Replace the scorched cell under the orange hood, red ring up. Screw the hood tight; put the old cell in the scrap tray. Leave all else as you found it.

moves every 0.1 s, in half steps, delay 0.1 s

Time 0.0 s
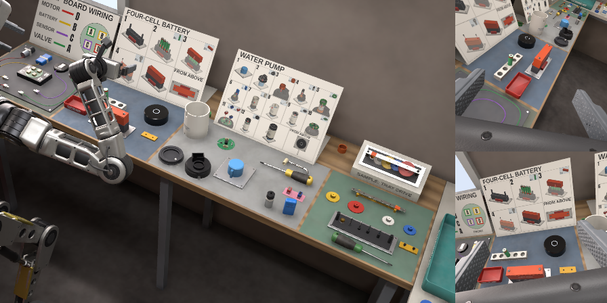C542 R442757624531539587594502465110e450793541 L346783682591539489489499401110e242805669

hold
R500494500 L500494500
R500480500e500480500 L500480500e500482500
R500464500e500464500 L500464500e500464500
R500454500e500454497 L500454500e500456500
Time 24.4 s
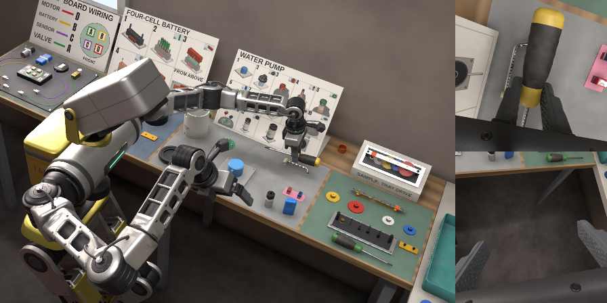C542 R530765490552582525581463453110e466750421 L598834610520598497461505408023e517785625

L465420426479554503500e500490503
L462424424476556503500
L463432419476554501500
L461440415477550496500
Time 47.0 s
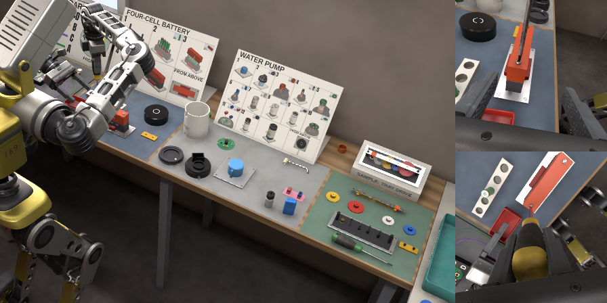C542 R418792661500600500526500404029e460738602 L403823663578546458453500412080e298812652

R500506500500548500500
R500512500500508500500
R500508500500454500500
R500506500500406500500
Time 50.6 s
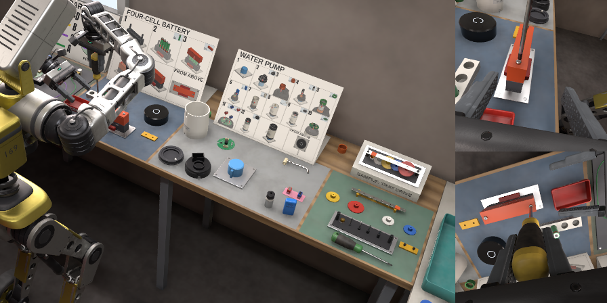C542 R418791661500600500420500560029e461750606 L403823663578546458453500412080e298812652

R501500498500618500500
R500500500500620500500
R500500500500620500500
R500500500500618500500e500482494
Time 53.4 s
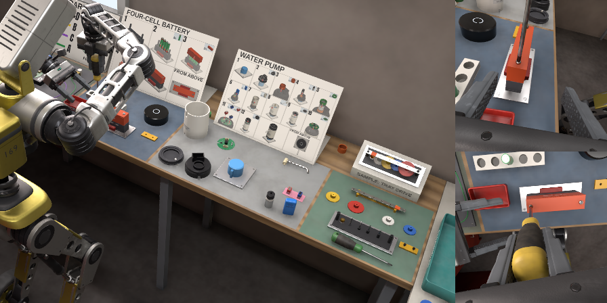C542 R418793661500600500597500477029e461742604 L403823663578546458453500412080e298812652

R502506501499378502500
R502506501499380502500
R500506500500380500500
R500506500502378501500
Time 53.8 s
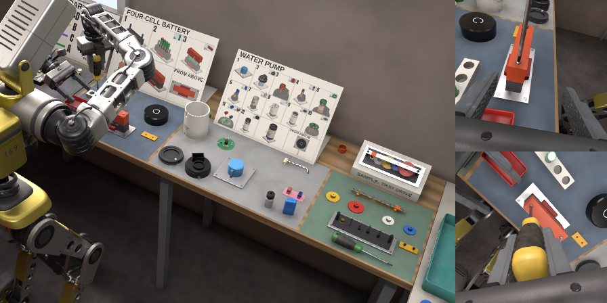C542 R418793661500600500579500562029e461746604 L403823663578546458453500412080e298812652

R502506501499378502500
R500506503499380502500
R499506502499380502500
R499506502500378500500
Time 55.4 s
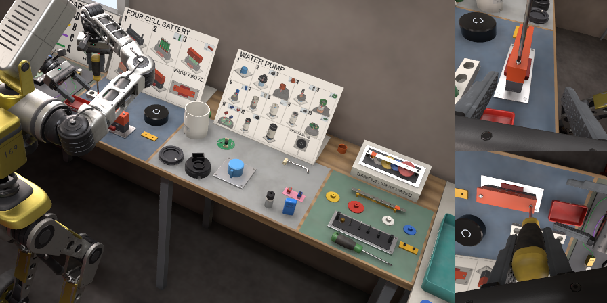C542 R418793661501600500400501506029e462752606 L403823663578546458453500412080e298812652

R500488500499548502500
R500494500500594500500
R502500501500614500500
R502500501500618500500e501484496
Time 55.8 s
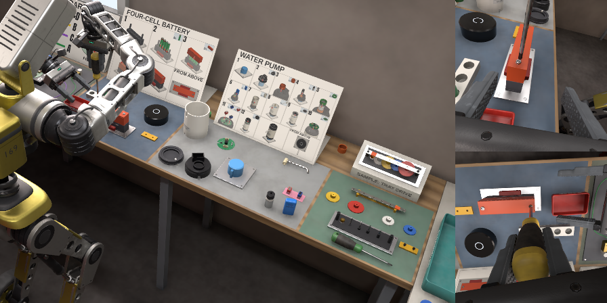C542 R418791661500600500409500541029e461751606 L403823663578546458453500412080e298812652

R501500498500618500500
R501500498500618500500
R501502498500618500500
R500500500500620500500
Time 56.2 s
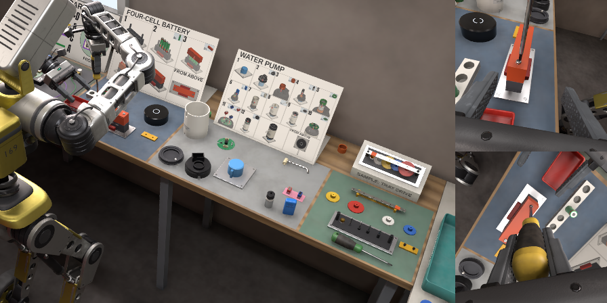C542 R418791661500600500474500597029e462748605 L403823663578546458453500412080e298812651

R498498499500620500500
R500500500500618500500
R501502498500618500500
R498500499500618500500
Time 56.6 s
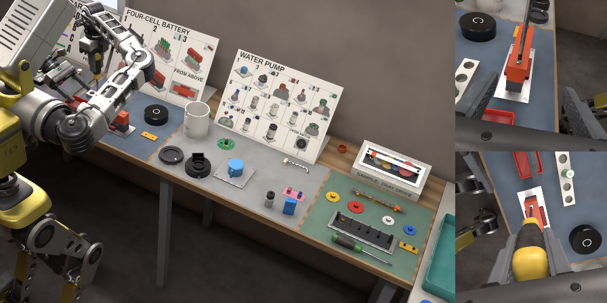C542 R418791661500600500560500580029e462746604 L403823663578546458453500412080e298812651

R498498499500618500500
R500500500500618500500
R500500500500620500500e494478495
R500500500498620499500
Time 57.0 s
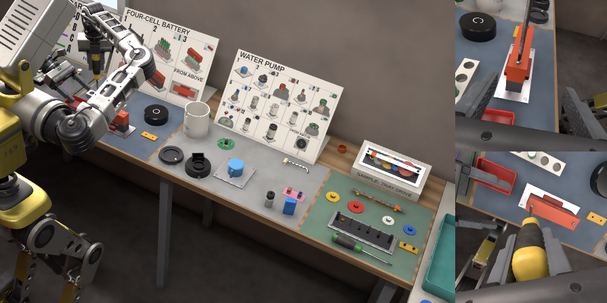C542 R418791661499600500600501504029e461743604 L403823663578546458453500412080e298812651

R498500499498618499500
R499500502500618500500
R499500502500618500500
R500500500500616500500
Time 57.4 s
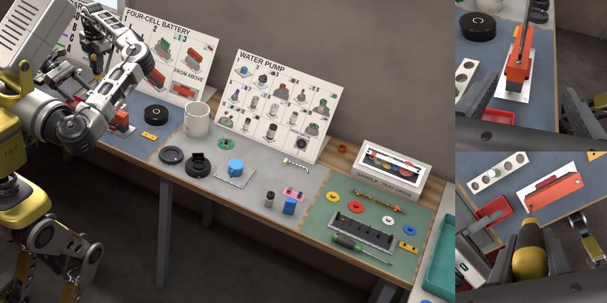C542 R418792661500600500565500424029e460739603 L403823663578546458453500412080e298812652

R500500500500604500500
R500500500500584500500
R500506500500550500500
R500510500500508500500
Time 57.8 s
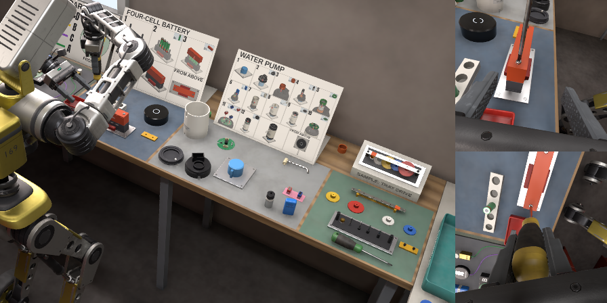C542 R418792661500600500494500400029e459735602 L403823663578546458453500412080e298812652

R500508500500452500500
R500506500500406500500
R500506500500384500500
R500506500500380500500
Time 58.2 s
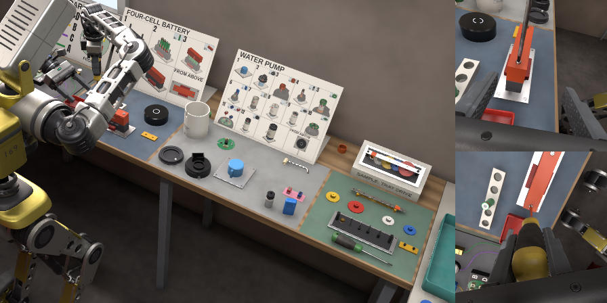C542 R418793661500600500522500402029e459737602 L403823663578546458453500412080e298812652

R500506500500380500500
R501506498499380502500
R503506500499378502500
R502506501499378502500
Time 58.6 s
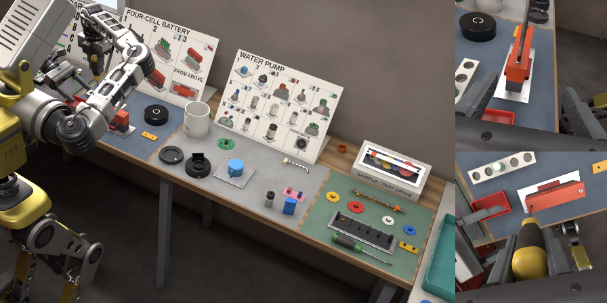C542 R418792661500600500590500456029e461741603 L403823663578546458453500412080e298812652

R500506500500380500500
R500506500502380501500
R502506501500378503500
R502506501499378502500
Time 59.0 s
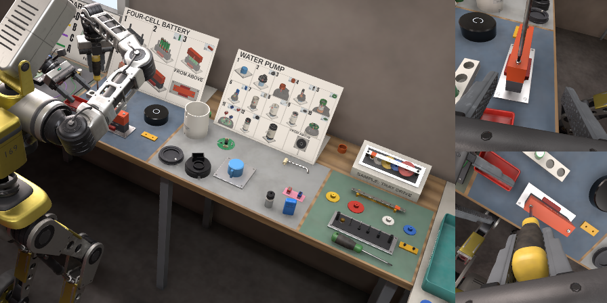C542 R418792661501600500591499542029e461745604 L403823663578546458453500412080e298812652

R499506502500380500500
R499506502500380500500e502508501
R499506502499378502500
R500506503499378502500
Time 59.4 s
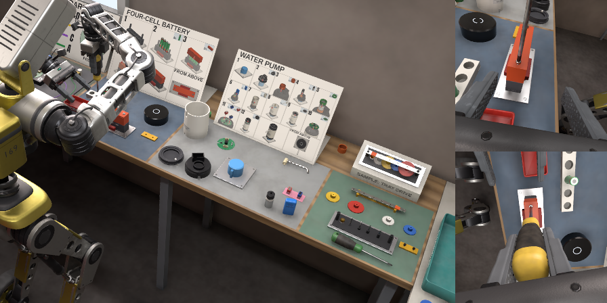C542 R418792661501600500523500597029e462747605 L403823663578546458453500412080e298812652

R500506500499380502500
R500506500499380502500
R500506500499380502500
R499506502499382502500
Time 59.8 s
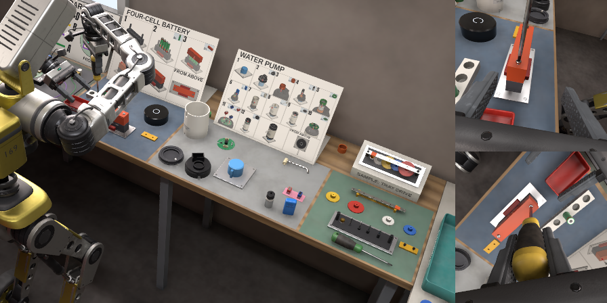C542 R418792661500600500438500579029e462749605 L403823663578546458453500412080e298812652

R497506500500394500500
R498506499500412500500
R500506500499448502500
R500506500499480502500
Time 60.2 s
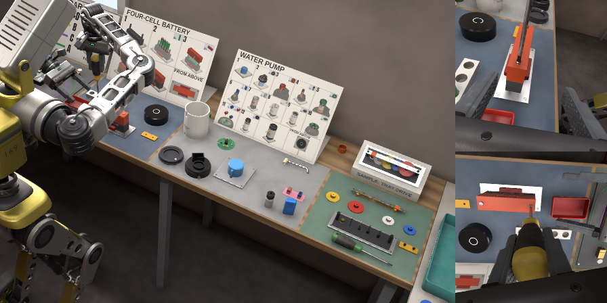C542 R418792661501600500401501513029e462751606 L403823663578546458453500412080e298812652

hold
hold
R500496500
R500490500499508502500
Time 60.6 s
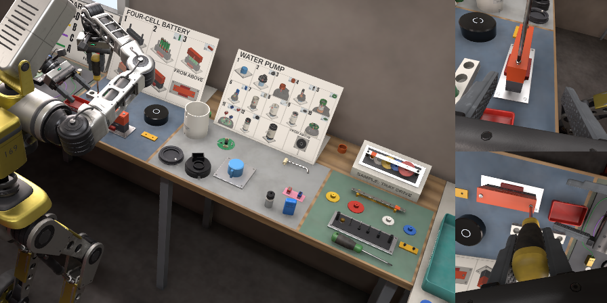C542 R418792661500600500400500505029e462751606 L403823663578546458453500412080e298812652

R500488500500550500500
R500494500500594500500
R500500500500614500500
R503500500500618500500
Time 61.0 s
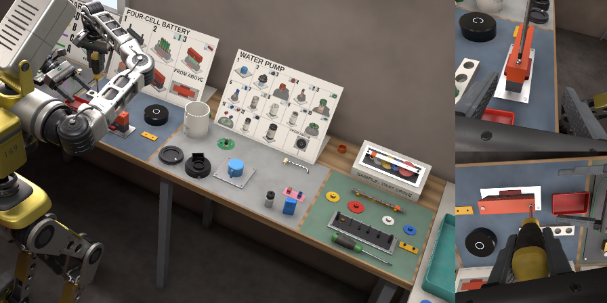C542 R418791661500600500409500541029e461750606 L403823663578546458453500412080e298812652

R501500498500618500500
R500500500500618500500
R500500500500618500500e500482494
R500500500500618500500
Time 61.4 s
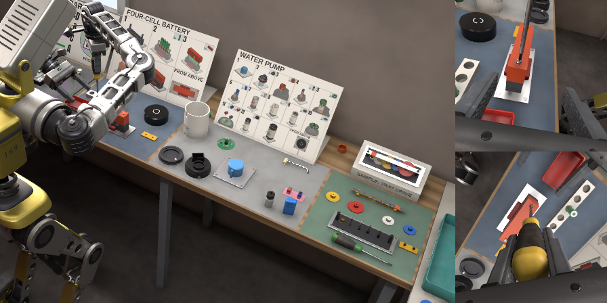C542 R418791661500600500474500597029e461748605 L403823663578546458453500412080e298812652

R501500498500618500500
R501500498500618500500
R498500499500620500500
R498500499500620500500
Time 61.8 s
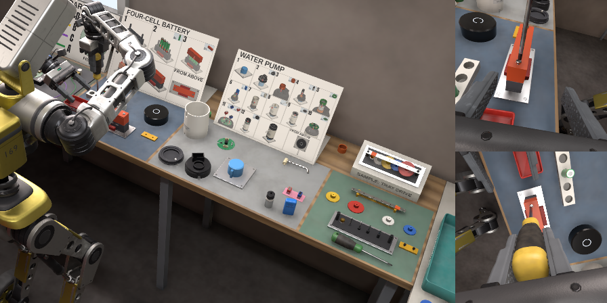C542 R418791661500600500559500581029e461745604 L403823663578546458453500412080e298812652

R498500499500618500500
R500500500501618498500
R500500500500618500500
R500500500500618500500
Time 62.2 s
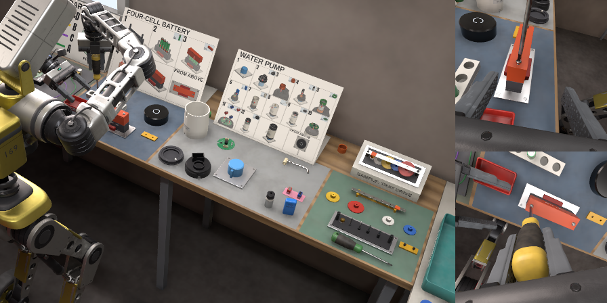C542 R418791661500600500600500504029e461742603 L403823663578546458453500412080e298812652

R499500502500618500500
R498500499500618500500
R500500500500620500500
R500500500500616500500
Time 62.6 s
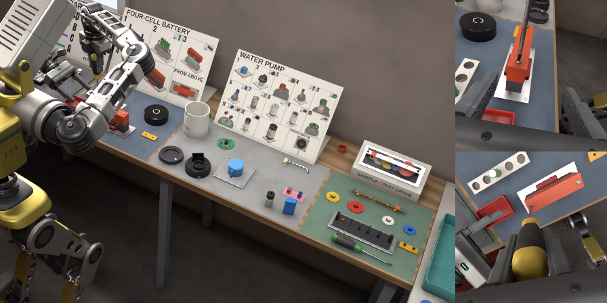C542 R418791661500600500565500424029e460739602 L403823663578546458453500412080e298812652

R499500502500604500500e488476495
R499500502500584500500
R500506500500550500500
R500512500499510502500
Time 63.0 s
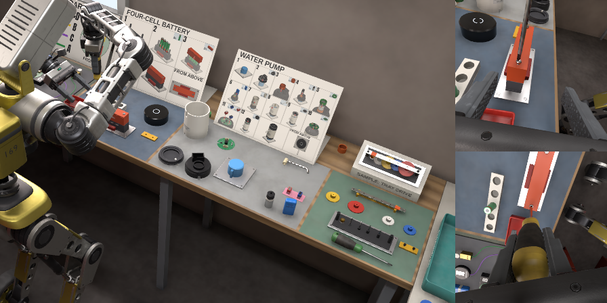C542 R418792661500600500494500400029e458734601 L403823663578546458453500412080e298812652

R500508500499452502500
R500506500500404500500
R501506498500384500500
R501506498500380500500
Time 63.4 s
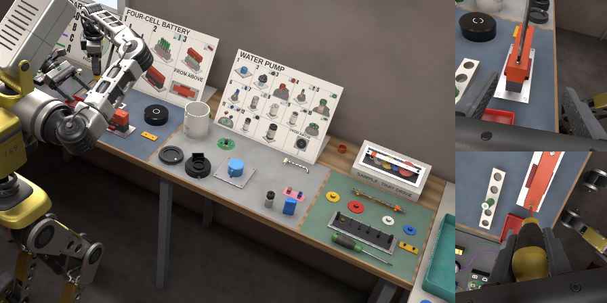C542 R418792661500600500522500402029e459736602 L403823663578546458453500412080e298812652

R500506500500378500500
R502506501500378500500
R502506501500380500500
R502506501500380500500
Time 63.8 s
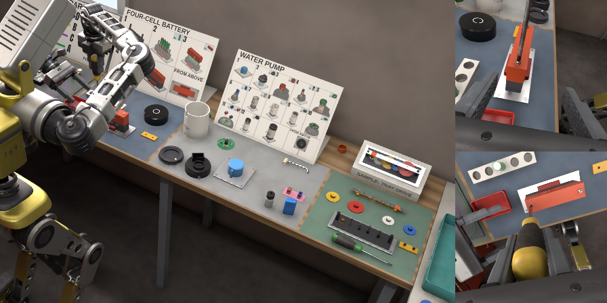C542 R418792661500600500590500456029e460740603 L403823663578546458453500412080e298812652

R502506501500380500500
R502506501499378502500
R502506501500378503500
R502506501500380503500
